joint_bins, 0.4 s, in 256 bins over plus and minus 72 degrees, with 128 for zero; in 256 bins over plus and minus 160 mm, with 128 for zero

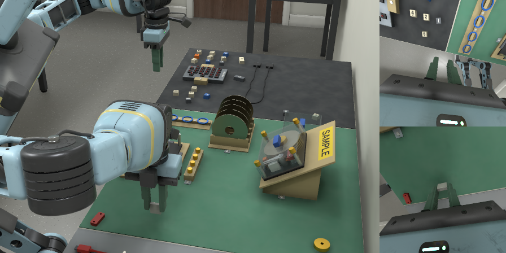R joints 141 38 -111 116 -81 75 -3, 458 -159 46, 0 0 -100, 97 -23 0, 23. L joints 135 72 -89 114 -81 100 30, 446 377 131, 0 0 -100, -23 -97 0, 22. Torso joints 319. Base. Camera 525 -1041 765, 1 86 -51, 100 -1 0

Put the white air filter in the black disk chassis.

128 128 128 128 128 128 128 0 128 128 128 128 128 128 128 51 128 129 137 127
